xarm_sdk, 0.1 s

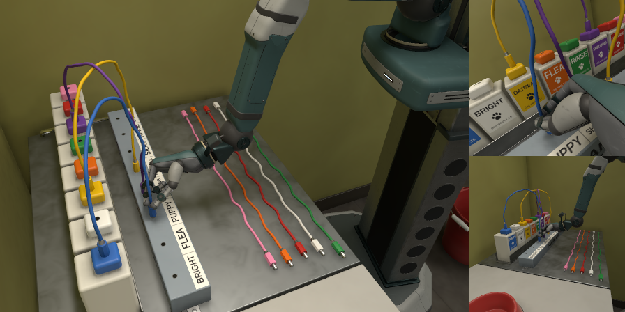R 704 232 96, 48 74 -46, 84 -54 0, 0, tips 16 37 125, 16 54 126, 6 43 74. Base. Camera 636 862 726, -13 -76 -64, -99 16 1
arm.set_servo_cartesian([704.3, 232.0, 96.3, -179.8, -62.3, 56.9])
arm.set_gripper_position(0)
arm.move_thumb(15.8, 36.5, 124.8)
arm.move_index(16.4, 54.1, 126.1)
arm.move_middle(6.5, 43.4, 73.9)
base.move(0.0, 0.0, 0.0)

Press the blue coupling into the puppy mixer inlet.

arm.set_servo_cartesian([705.0, 232.0, 92.9, -179.6, -62.2, 56.9])
arm.move_thumb(16.3, 54.6, 118.8)
arm.move_index(18.4, 40.1, 120.1)
arm.move_middle(6.5, 43.4, 71.9)
base.move(0.2, 0.0, 0.0)
